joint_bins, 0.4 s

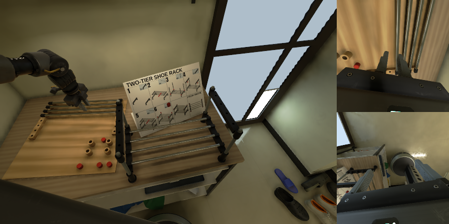R joints 151 59 -133 126 -84 29 -155, 382 -420 394, 0 0 -100, -84 -54 0, 110. L joints 94 55 -123 70 -56 9 20, 558 565 120, 12 1 -99, 99 4 12, 24. Torso joints 843. Head 13 49. Camera 126 17 705, 64 14 -76, 22 -98 0

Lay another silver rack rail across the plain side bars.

128 129 128 128 128 128 128 255 93 118 132 64 149 152 133 56 128 128 128
